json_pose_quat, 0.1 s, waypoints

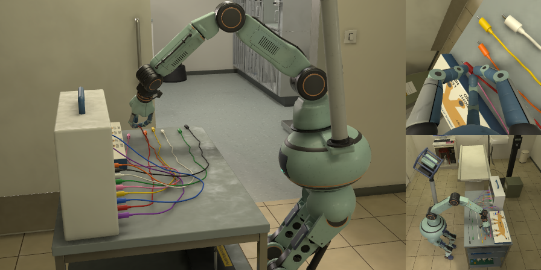R 614 -62 57, 28 -50 -82, -33 75 -57, 9, tips 0 -19 147, 9 2 146, -8 4 145. Base. Camera 329 1868 621, 2 -95 -30, -100 -1 -1
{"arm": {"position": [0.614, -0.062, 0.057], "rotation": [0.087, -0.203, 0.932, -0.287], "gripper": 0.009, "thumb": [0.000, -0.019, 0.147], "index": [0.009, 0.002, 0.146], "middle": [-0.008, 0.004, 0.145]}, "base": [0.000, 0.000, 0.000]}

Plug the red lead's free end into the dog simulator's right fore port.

{"arm": {"position": [0.617, -0.054, 0.062], "rotation": [0.085, -0.190, 0.943, -0.261], "gripper": 0.000, "index": [0.002, 0.001, 0.143], "middle": [0.000, 0.004, 0.142]}}
